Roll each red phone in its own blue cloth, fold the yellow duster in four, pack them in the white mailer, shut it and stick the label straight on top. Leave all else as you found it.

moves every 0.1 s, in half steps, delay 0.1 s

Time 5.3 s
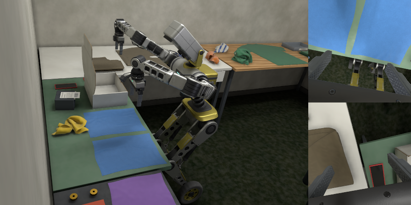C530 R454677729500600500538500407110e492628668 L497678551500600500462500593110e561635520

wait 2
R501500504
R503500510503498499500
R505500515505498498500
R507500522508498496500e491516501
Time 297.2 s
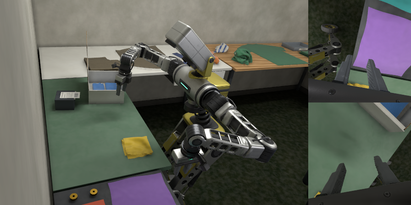C530 R475692589490599504539500592056e496645659 L550689435494598516407500462031e623652439

R535514419499468502496
R535516419499466502500
R535518419499466504497
R533518418499466504500
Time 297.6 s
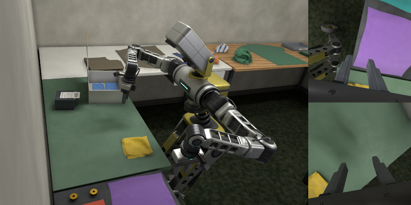C530 R483695571487599502515500599049e487644645 L550689435494599516407500462031e623653439

R535518419499466502496
R535518419499466502500
R535518419499466504497e483500416
R535518419499468504500 Le503498499
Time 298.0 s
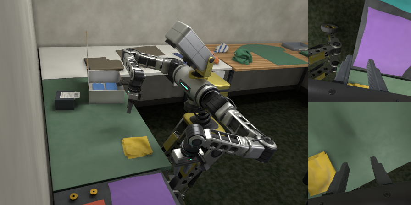C530 R490699554485599498489500599042e480645627 L550689435494599516407500462031e623653439

R534520423499470504500
R529526430499478502500
R526530439499486502500
R523532449500492500500
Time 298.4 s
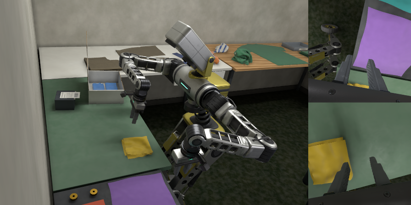C530 R497704537484599495470500595042e478646608 L550689435494598516407500462031e623652439

R517534457
R513528471
R509516482
R503506491
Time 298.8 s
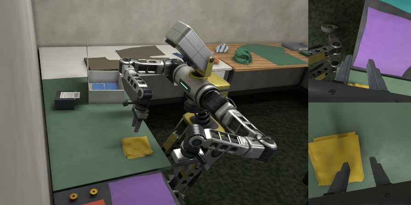C530 R501710529484599495467500595042e479650598 L550689435494598516407500462031e623652439

hold
hold
hold
R504528495494508500492
R507554492488514498500
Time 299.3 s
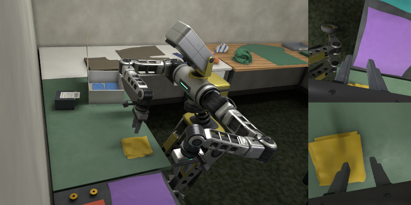C530 R501711528484599495467500595042e480650597 L550689435494598516407500462031e623652439

R506556496492510497500
R501544498
R501536498
R500528500
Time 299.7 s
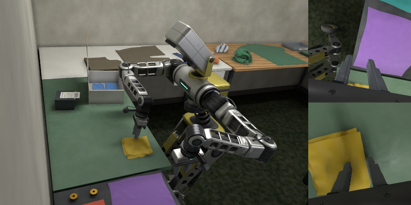C530 R502722527485598491474505596034e480657597 L550689435494598516407500462031e623652439

R500520500
R500512500
R500506500
R500502500500500500496
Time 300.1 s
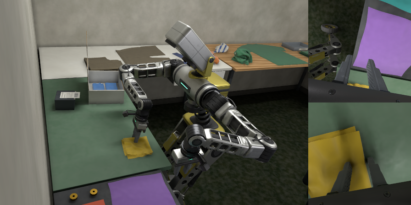C530 R502726527485598491474505596034e480660597 L550689435494598516407500462031e623652439

R501502498
R501502496500500500494
R502502494
R502502494500500500492
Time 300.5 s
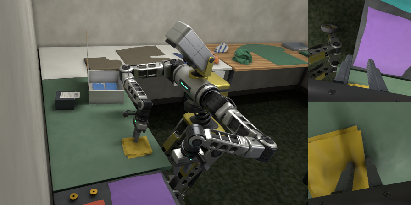C530 R502726527485598490474505596024e480660596 L550689435494598516407500462031e623652439

R502502494
R502502494500500500496
R502502494
R502502494500500500495
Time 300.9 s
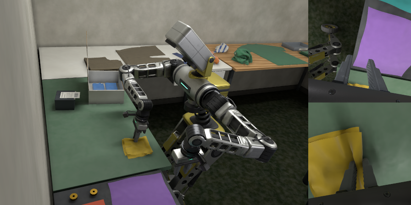C530 R502726525484598490474506596013e481660595 L550689435494598516407500462031e623652439

R502502494
R502502494
R502502494
R502504494
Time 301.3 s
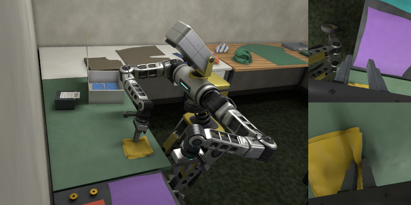C530 R503726524484598490474506596011e481660594 L550689435494598516407500462031e623652439

hold
hold
R500502500500500500495
hold
